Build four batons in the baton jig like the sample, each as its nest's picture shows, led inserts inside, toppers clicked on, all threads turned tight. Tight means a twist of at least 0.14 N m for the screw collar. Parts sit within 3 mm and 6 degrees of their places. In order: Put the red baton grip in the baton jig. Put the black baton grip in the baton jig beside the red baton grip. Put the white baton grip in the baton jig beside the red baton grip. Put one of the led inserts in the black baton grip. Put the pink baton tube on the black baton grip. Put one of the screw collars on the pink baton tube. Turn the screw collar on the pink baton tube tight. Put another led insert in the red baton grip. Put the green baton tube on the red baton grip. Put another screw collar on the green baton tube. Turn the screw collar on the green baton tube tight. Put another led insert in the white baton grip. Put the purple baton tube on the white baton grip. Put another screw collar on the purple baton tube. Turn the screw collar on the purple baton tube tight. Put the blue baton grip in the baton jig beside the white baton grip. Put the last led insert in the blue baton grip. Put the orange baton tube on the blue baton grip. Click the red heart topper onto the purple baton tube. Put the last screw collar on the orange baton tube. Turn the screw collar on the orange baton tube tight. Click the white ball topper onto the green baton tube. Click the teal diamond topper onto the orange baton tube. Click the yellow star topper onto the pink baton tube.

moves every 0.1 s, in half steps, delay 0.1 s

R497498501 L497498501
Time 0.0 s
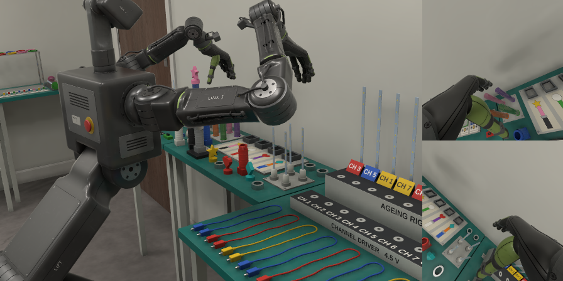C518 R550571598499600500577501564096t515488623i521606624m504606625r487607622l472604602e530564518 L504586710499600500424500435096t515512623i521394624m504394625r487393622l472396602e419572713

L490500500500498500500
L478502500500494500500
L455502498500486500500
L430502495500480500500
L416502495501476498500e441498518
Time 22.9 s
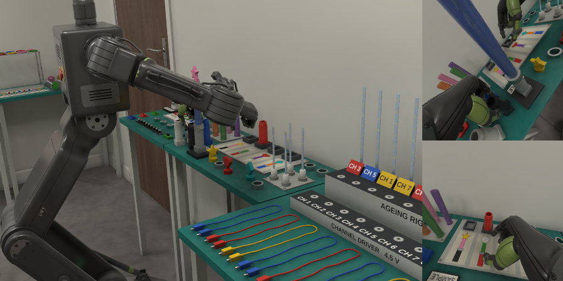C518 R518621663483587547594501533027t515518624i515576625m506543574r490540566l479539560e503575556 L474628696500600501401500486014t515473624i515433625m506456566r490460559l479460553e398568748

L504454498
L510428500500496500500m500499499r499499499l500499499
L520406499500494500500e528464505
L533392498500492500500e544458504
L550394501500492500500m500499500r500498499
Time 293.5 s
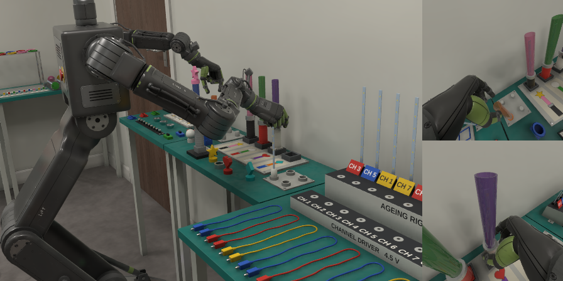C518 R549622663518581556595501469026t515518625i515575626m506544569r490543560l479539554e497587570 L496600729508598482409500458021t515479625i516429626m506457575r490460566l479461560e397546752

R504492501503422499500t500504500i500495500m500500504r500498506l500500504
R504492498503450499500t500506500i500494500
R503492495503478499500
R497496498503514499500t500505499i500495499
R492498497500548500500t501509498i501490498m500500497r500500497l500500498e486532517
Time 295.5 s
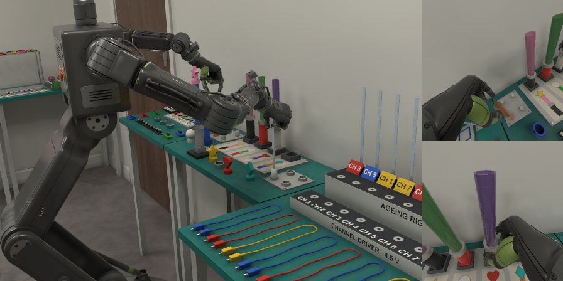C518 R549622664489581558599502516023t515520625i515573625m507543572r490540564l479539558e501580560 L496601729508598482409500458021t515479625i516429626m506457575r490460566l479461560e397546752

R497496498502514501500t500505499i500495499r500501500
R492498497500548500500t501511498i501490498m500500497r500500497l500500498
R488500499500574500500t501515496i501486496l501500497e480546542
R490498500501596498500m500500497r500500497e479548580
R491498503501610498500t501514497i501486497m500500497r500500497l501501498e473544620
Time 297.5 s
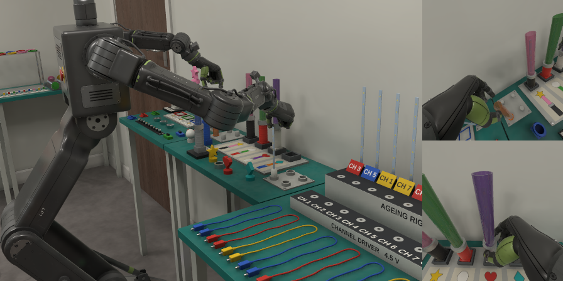C518 R549622663487580559598501520019t515524624i515572626m506543574r490540566l478539559e501579559 L496601729508598482409500458021t515479625i516429626m506457575r490460566l479461560e397546752

R491498503500596500500t502513497i502487497m500500497e479546583
R491496503501610498500t502513497i501487497m500500497r500500497l501500497e474542621
R491496506501616498500m500500497r500500497e468526648
R491496506499596497500t501507499i501493499m500500499r500500499l500500499
R492496502498554499500t500501500i501499500m500500501r500500501l500500501
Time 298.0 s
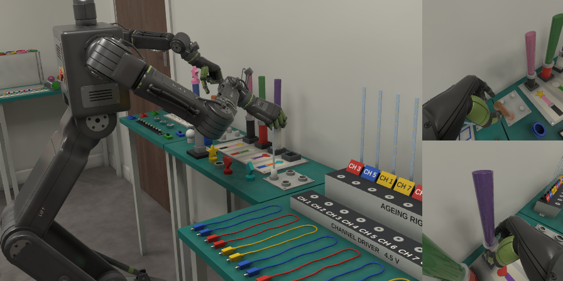C518 R549622664536580548578501438017t515525624i515570625m506543570r490540562l479539555e495590583 L496600729508598482409500458021t515479625i516429626m506457575r490460566l479461560e397546752

R495496497500520500500t500498500i501502500m500500502r500500502
Rt500498500i500502500
Rt500498500
Ri500501500
Ri500499500
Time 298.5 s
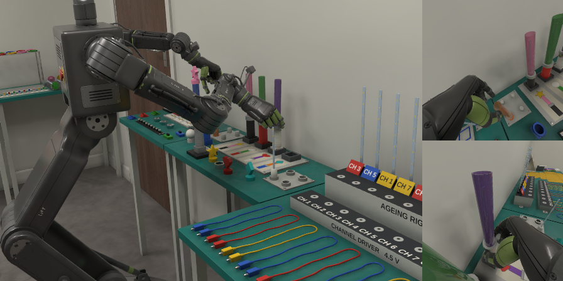C518 R549621664547580537561501421020t514523624i516573625m506543571r490540563l479539556e492590593 L496600729508598482409500458021t515479625i516429626m506457575r490460566l479461560e397546752

Ri500499500
hold
hold
R501498496500492500500
R505498493500456500500
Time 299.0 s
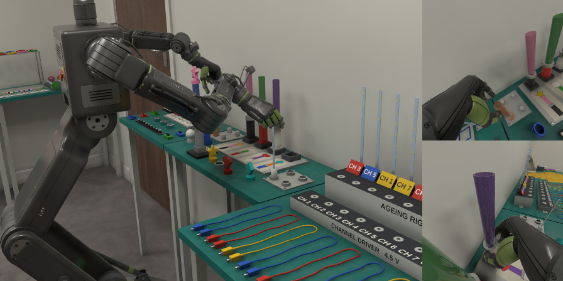C518 R549621664547580537561500421021t514522624i516572625m506543571r490540563l479539556e492590593 L496601729508598482409500458021t515479625i516429626m506457575r490460566l479461560e397546752

R507498490500418500500e529496381
R508500489500396500500t501498500i500501500m500500501r500500501l500500501e533478362
R508498491500390500500e530460377
R505496496502402501500t500499500m500500501l500500501e524452412
R503494499502418501500m500500501r500500501l500500501
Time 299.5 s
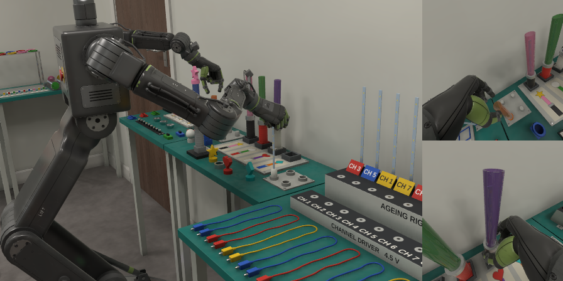C518 R549622663511581558598501480023t515520624i516573625m506543572r490540564l479539557e498586566 L496600729508598482409500458021t515479625i516429626m506457575r490460566l479461560e397546752

R504494501503438499500t500505500i499496500m500500502r500500502l500500502
R506492499503466499500m500500502
R499494497503500499500i499496500
R493498495500536500500t501503499i501497499
R490498498500564500500t501509498i501491498m500500498r500501498l500500498
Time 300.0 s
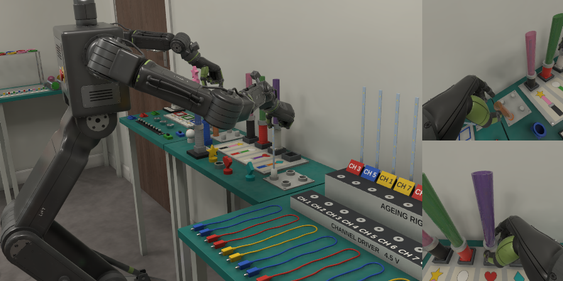C518 R550621664484580558597501525019t515523624i515571625m506543574r490540566l479539559e502578559 L496601729508598482409500458021t515479625i516429626m506457575r490460566l479461560e397546752

R490498500500588500500t502513497i502487497m500500497r500500497l501500497e479550566
R491498503501606498500m500500497e476544605
R492496504501614498500t501513497i501487497m500500497r500500497l501501497e472532639
R491494506499608497500t501510498i501490498l500500498e468512651
R491496503498572499500t500503499i500497499m500500501r500500501l500500501
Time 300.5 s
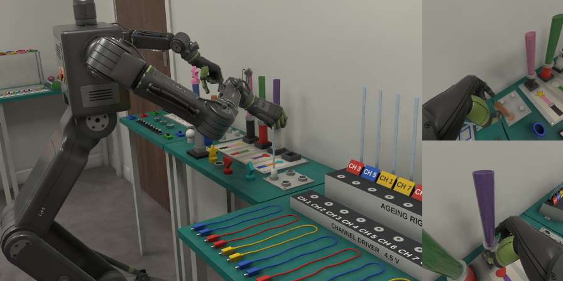C518 R549622664527580554589501454017t515524624i516569625m506543571r491540563l479539556e495590579 L496600729508598482409500458021t515479625i516429626m506457575r490460566l479461560e397546752

R494496498498524499500t500499500i500501500
R504496491500466500500t500497500i500503500
R508498489500418500500e528496386
R508500489500396500500e531480364
R506500495500390500500e527462380
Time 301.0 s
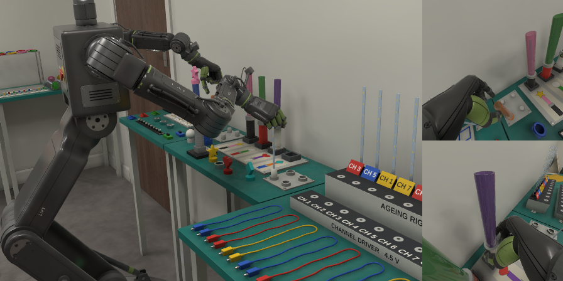C518 R549622664534580549582500443021t514522624i515572625m506543571r491540563l479539557e495590579 L496600729508598482409500458021t515479625i516429626m506457575r490460566l479461560e397546752

R506496499502402501500e523452414
R504494501502418501500
R503494499503438499500t501504500i500496500m500500503r499500503l500500503
R504492498503466499500
R499494497500500500500
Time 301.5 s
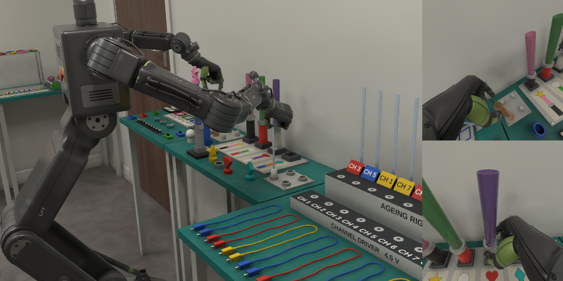C518 R549622664487580558598501521021t514522624i515572625m506543572r490540564l479539558e502579559 L496601729508598482409500458021t515479625i516429626m506457575r490460566l479461560e397546752

R494498498500536500500t501503500
R490500498500562500500t501509498i501492498m500500498r500500497l500500498
R490498500501588498500t501513497i501487497m500500497l501500497e478550563
R492496502501606498500m500500497e477544603
R491496503501614498500t501513497i501486497m500500497r500500497l501501497
